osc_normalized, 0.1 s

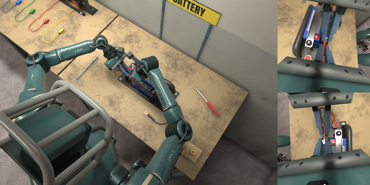R 472 139 901, -7 45 -89, 98 17 1, 9. L 473 176 886, 0 -71 -71, -100 0 0, 9. Base. Camera 115 -216 1861, 29 26 -92, 61 -79 -4

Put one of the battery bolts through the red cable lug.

[-0.001, 0.001, -0.010, 0.000, 0.000, 0.000, 1.00, 0.000, 0.000, 0.000, 0.000, 0.000, 0.000, 1.00, 0.000, 0.000, 0.000]
